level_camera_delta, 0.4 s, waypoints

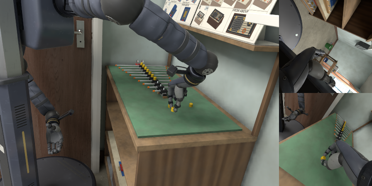R 157 352 742, 1 100 0, -39 0 92, 3, tips 15 33 124, 16 59 125, 7 43 72, -10 40 63, -21 39 57. L -332 596 841, 7 -48 -87, -47 -79 40, 96, tips 15 12 123, 21 -106 124, 4 -106 125, -13 -107 122, -28 -104 102. Base. Camera 1217, 3 38 92, 100 -9 0

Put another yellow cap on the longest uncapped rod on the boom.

R491479583499521500498t501512496i502490496m500500496r500500497l501500497 L500500500 B500500500
